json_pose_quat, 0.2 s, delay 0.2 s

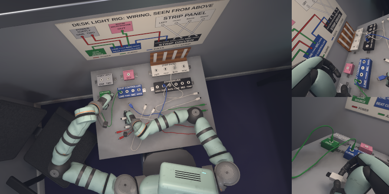R 436 222 45, -3 48 -88, 100 4 -1, 4, tips 15 27 91, 15 49 92, 5 38 53. L 510 262 255, -1 0 -100, -82 57 1, 11, tips 14 -23 91, 14 -57 91, 5 -36 62. Base. Camera 358 86 1150, 17 -1 -99, -15 -99 -2
{"right": {"position": [0.436, 0.222, 0.045], "rotation": [0.180, -0.671, -0.700, -0.168], "gripper": 0.004, "thumb": [0.015, 0.027, 0.091], "index": [0.015, 0.049, 0.092], "middle": [0.005, 0.038, 0.053]}, "left": {"position": [0.510, 0.262, 0.255], "rotation": [0.002, 0.462, -0.887, -0.004], "gripper": 0.011, "thumb": [0.014, -0.023, 0.091], "index": [0.014, -0.057, 0.091], "middle": [0.005, -0.036, 0.062]}, "base": [0.000, 0.000, 0.000]}

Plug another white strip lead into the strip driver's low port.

{"right": {"position": [0.438, 0.233, 0.047], "rotation": [0.175, -0.671, -0.701, -0.166], "gripper": 0.000, "thumb": [0.016, 0.038, 0.085], "index": [0.018, 0.038, 0.086], "middle": [0.005, 0.038, 0.052]}, "left": {"position": [0.511, 0.261, 0.255], "thumb": [0.015, -0.023, 0.091], "index": [0.014, -0.056, 0.091]}}
